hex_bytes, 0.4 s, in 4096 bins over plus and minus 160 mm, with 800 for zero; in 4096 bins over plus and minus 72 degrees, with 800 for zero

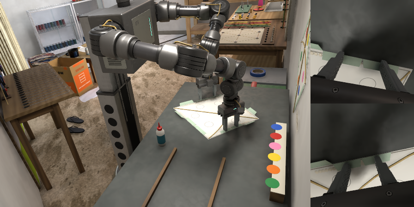R 254 699 908, 0 100 0, -92 0 -39, 50. L 200 691 1198, 0 100 0, 97 0 26, 74. Base. Camera 713, -7 50 86, 99 14 0

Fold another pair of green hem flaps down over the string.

8008008008008008008B17C27FE896800800800544800800800
